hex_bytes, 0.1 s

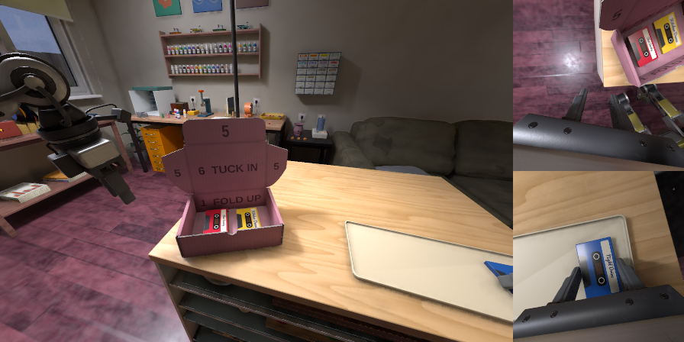R 525 347 180, 11 91 39, 96 0 -27, 63. L -279 209 289, 9 99 14, 86 0 -51, 40. Base. Camera 1168, 0 48 88, 100 0 0

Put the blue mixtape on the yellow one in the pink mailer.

8667F3721800800800744800800800800800800A38800800800
